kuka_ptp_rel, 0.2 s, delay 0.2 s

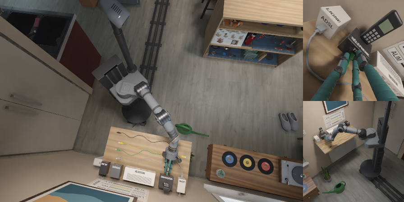R joints -36 43 66 80 82 -50 67, 775 -172 53, 53 -71 -47, 28 -38 88, 27. Torso joints 855. Base. Camera 567 -62 1368, -23 13 -96, 66 75 -6

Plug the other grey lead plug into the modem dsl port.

PTP_REL {A1 -1.89, A2 2.38, A3 -4.11, A4 4.49, A5 3.25, A6 -1.45, A7 0.30}
GRIP(29.9)
